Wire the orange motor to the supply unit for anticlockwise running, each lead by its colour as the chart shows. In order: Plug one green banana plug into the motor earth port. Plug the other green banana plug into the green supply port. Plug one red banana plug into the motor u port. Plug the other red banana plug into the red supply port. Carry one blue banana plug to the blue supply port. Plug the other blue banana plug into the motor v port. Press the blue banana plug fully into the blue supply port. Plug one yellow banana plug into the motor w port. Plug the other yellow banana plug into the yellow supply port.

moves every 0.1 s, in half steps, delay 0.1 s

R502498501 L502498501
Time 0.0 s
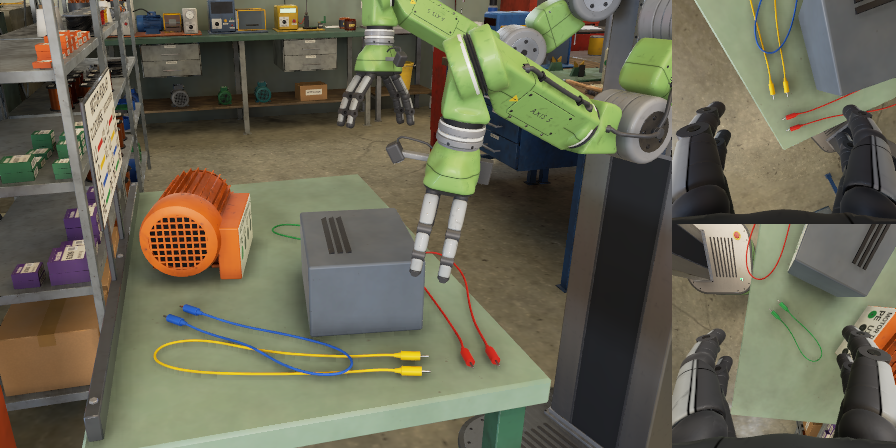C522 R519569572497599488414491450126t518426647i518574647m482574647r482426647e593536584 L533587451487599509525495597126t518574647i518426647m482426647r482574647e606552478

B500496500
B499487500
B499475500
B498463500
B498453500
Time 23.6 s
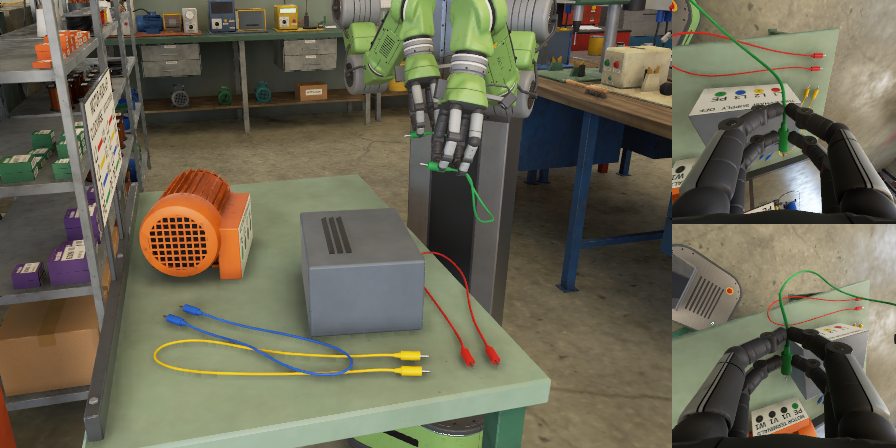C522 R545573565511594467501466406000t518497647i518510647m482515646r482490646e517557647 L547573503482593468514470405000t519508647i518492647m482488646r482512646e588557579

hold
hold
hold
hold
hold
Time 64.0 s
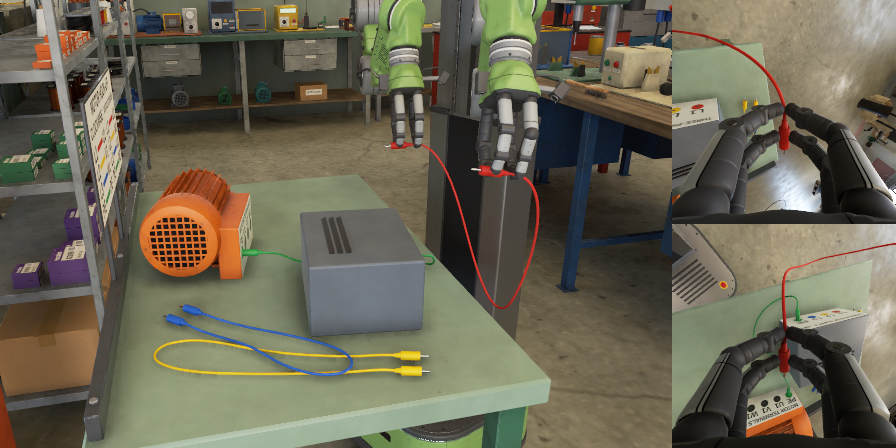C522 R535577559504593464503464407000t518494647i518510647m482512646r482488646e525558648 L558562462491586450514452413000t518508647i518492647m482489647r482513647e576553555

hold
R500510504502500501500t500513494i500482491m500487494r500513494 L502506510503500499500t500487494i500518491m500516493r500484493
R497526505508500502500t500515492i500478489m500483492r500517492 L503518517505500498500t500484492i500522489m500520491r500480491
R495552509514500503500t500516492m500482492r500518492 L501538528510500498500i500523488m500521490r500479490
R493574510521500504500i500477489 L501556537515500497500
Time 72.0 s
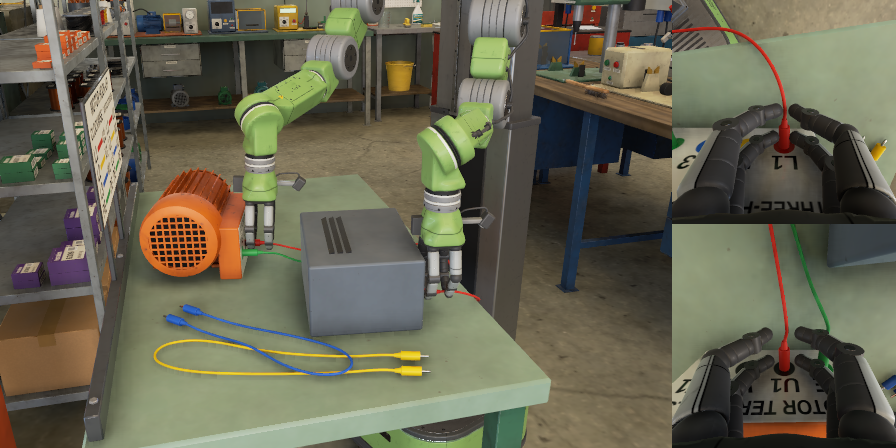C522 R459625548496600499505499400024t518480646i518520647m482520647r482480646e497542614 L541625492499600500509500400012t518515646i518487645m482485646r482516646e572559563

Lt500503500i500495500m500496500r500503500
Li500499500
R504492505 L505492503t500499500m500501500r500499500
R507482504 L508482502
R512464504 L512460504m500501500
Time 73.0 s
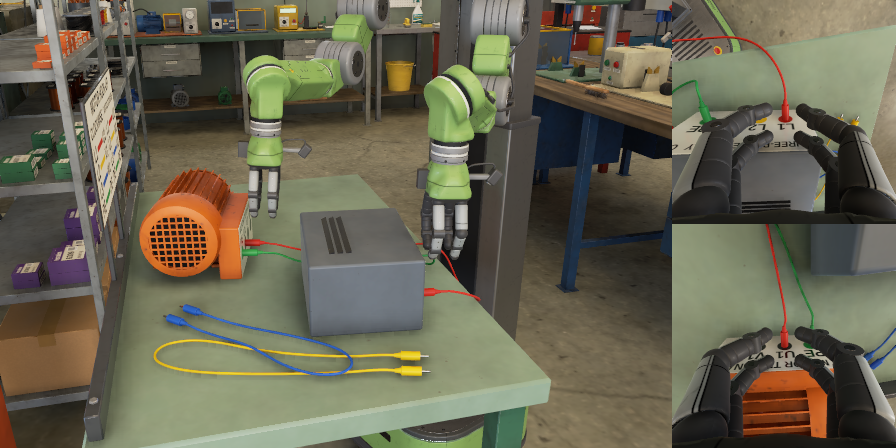C522 R461603549492600495500495400024t518480646i518520647m482520647r482480646e502546621 L540601494494600495506495400025t518520647i518479646m482480646r482520646e573557566

R467406528483516511500 L427422537490510515500
R462408534480516512500 L424428539487512516500
R458410537478518511500 L423428541487512516500
R459410535478518511500 L423430541487512516500
R461410536478518511500 L422430539487510516500
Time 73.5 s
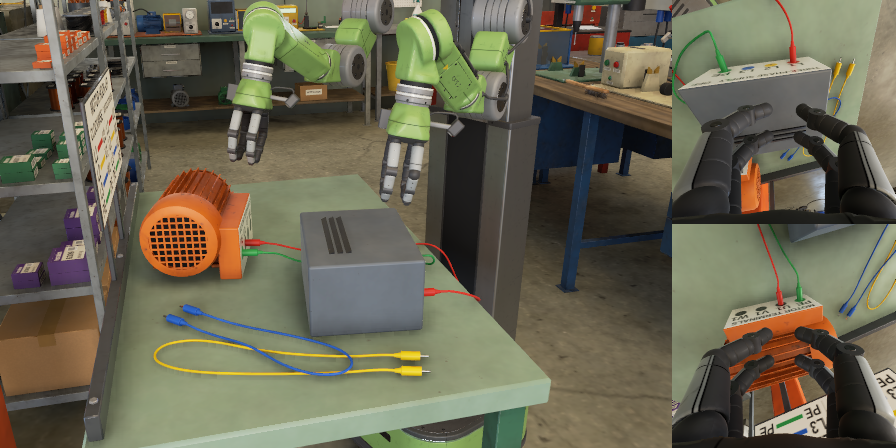C522 R452580556481596479488477403024t518480646i518520647m482520647r482480646e502549629 L521583502482597486498485401025t518520647i518479646m482480646r482520646e572556569

R461410536477518510500 L424430539487510516500
R463416533477516510500 L424430539487512516500
R467426530479512510500 L424430539486512515500
R475444523486510506500 L427432537486510515500
R483462516491508504500 L433440535486508513500
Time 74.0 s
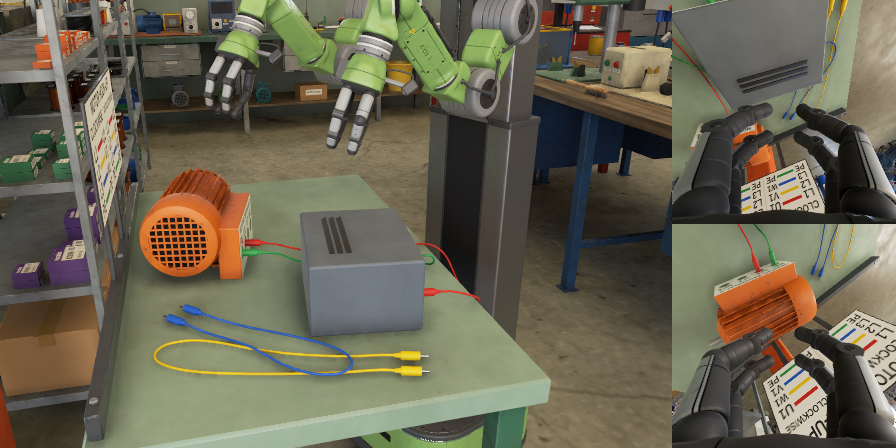C522 R441557564468587463477455414024t518480646i518520647m482520647r482480646e500548635 L498562513466590475490470405025t518520647i518479646m482480646r482520646e564554569

R491480509494504504500 L448454527490506511500
R498492504 L469468518494504508500
L484480510497504505500
hold
hold
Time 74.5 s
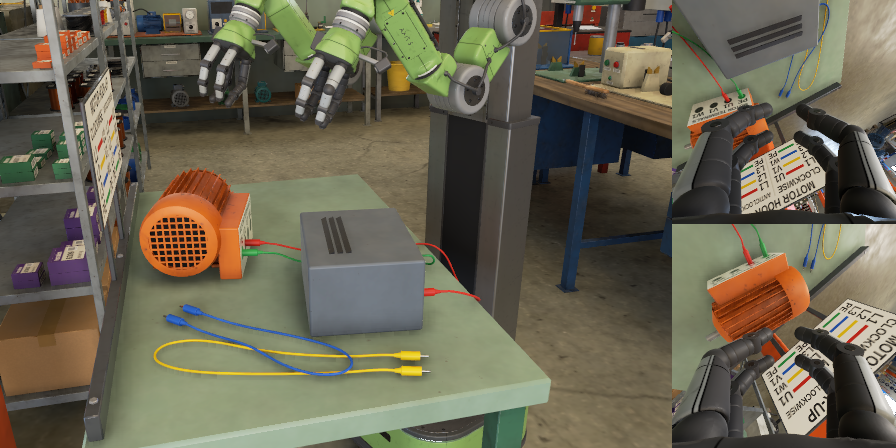C522 R439554565466586461477452415024t518480646i518520647m482520647r482480646e500548635 L489554517459587471489464407025t518520647i518479646m482480646r482520646e560552568

hold
R501498503
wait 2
B504505498
B512514495
B520524492
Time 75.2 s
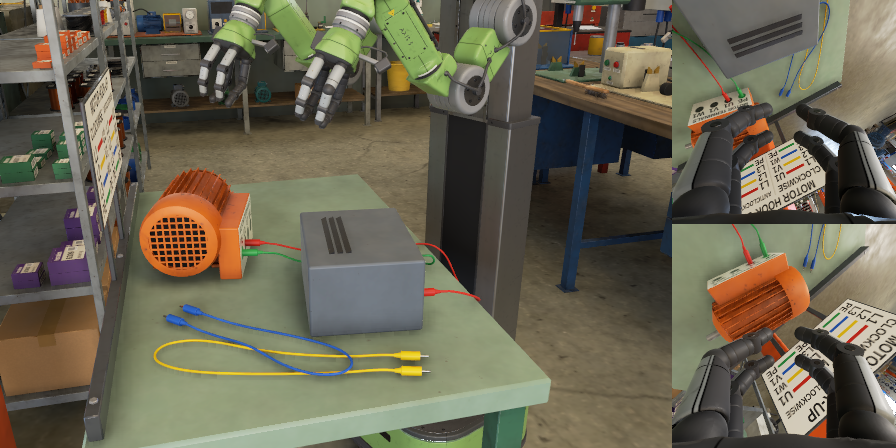C522 R439554565466586461476452416024t518480646i518520647m482520647r482480646e499548632 L488554516459587471488463408025t518520647i518479646m482480646r482520646e559552565

B527533489
B533540486
B538545484
B540548483
B541549483
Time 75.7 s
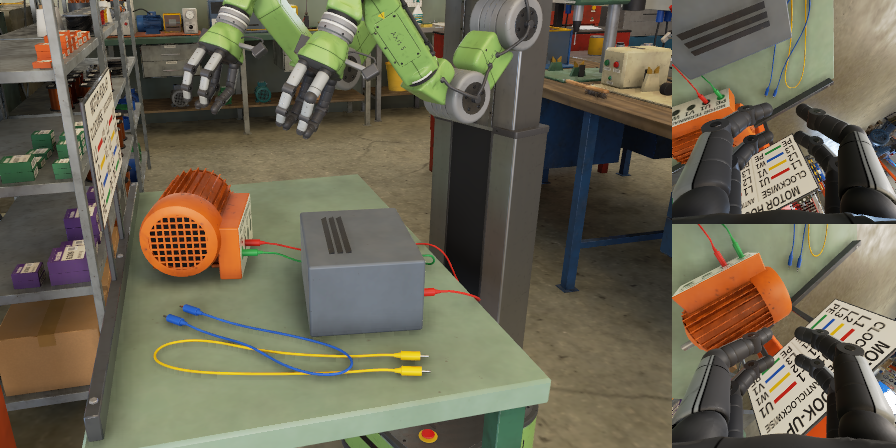C522 R434554546464586463473452416024t518480646i518520647m482520647r482480646e498548614 L481555496458587473484464408025t518520647i518479646m482480646r482520646e555552544

B540547483
B536543484
B532539486
B526531489
B519523493
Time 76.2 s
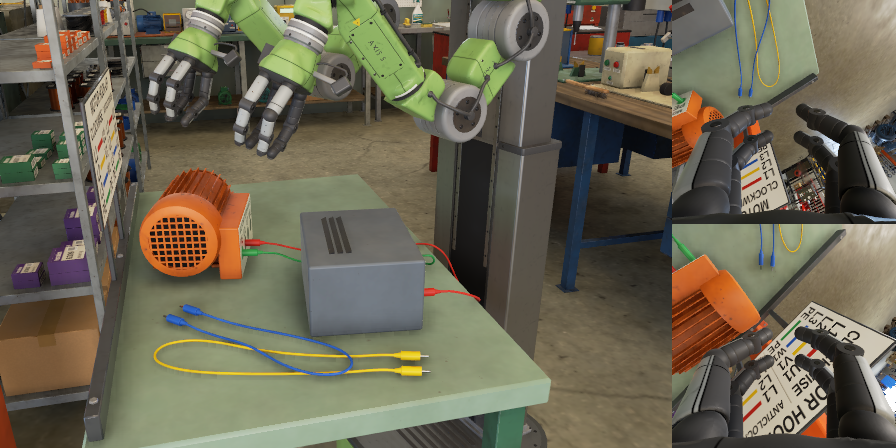C522 R426554522462586465468453418024t518480646i518520647m482520647r482480646e494548586 L470555469456587476479464409025t518520647i518479646m482480646r482520646e546552513

B511513495
hold
hold
hold
hold
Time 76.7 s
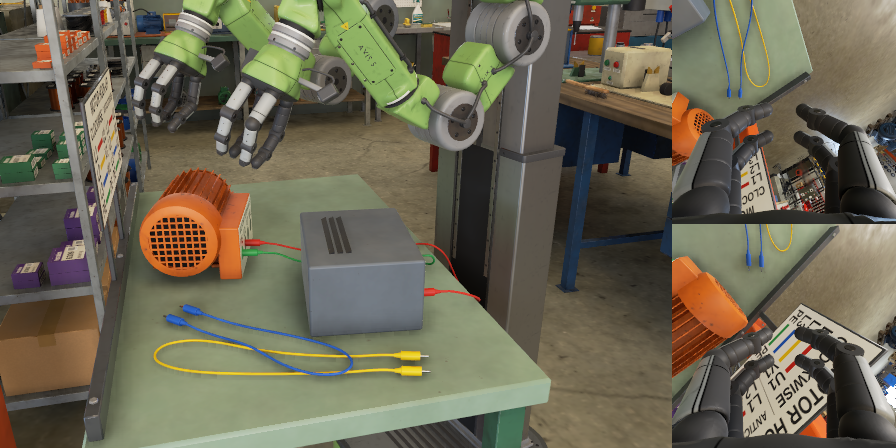C522 R423554516462586466466453419024t518480646i518520647m482520647r482480646e492549579 L466555462456587477477464409025t518520647i518479646m482480646r482520646e544552505

L500500500
hold
hold
hold
hold
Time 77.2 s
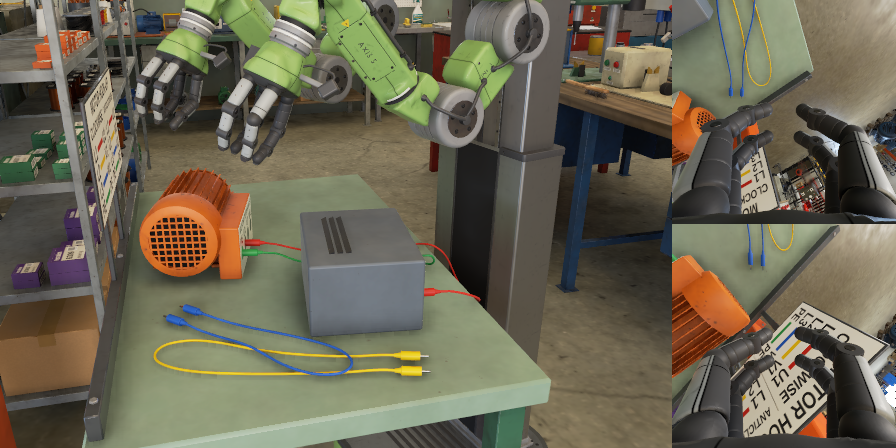C522 R423554516462586466466453419024t518480646i518520647m482520647r482480646e492548579 L466555462456587477477464409025t518520647i518479646m482480646r482520646e544552505

hold
R502500505 L502498505
R501510503e498512499 L501510503e496512499
R500526500e496526499 L500526500e496528499
R500542500e498540499 L500542500e500540500
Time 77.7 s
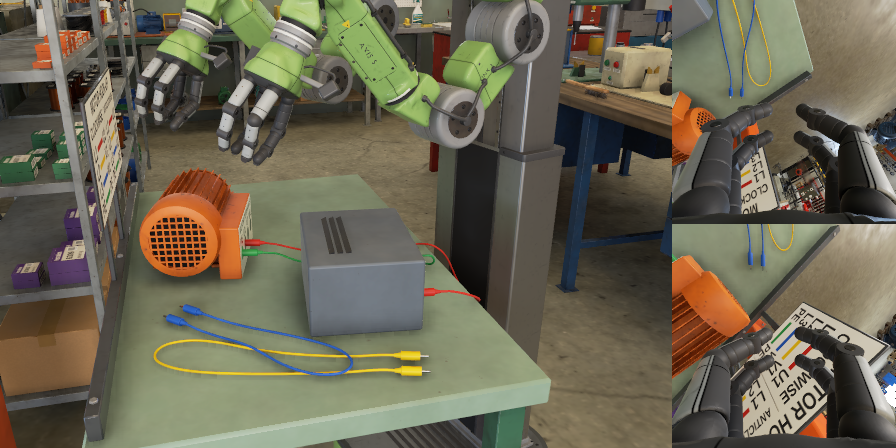C522 R424556517461586466466452419024t518480646i518520647m482520647r482480646e492551579 L466556463456587476477464410025t518520647i518479646m482480646r482520646e544555505

R500550500e501546503 L500552500e504546501
R502550501e501546503 L502552501e504548501
R503546503e500546500 L503546503e500546500
R503542503e498546499 L503542503e498544499
R501542503e498544499 L501542503e498544499
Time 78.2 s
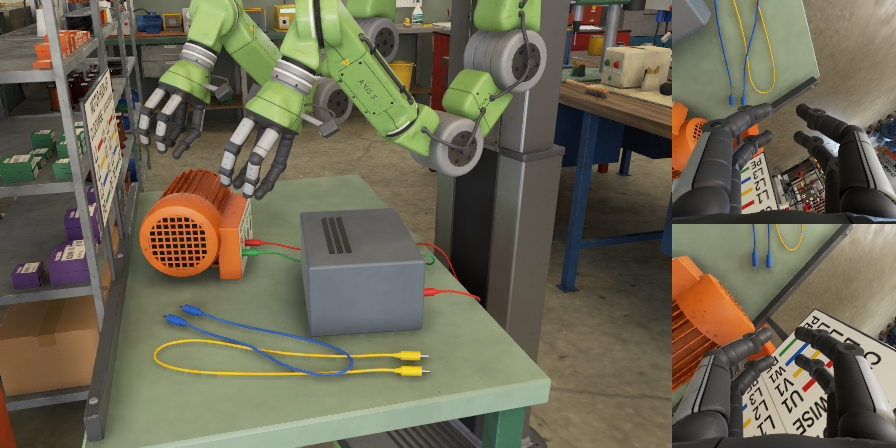C522 R423568517462586466466452419024t518480646i518520647m482520647r482480646e493561580 L466569463456587477477464410025t518520647i518479646m482480646r482520646e544565505

R502542501e498542499 L502542501e498544499
R502542501e498542499 L502540501e496542499
R502534501e497540497 L502534501e495540496
R501520503e493530495 L502520501e493530495
L501506503
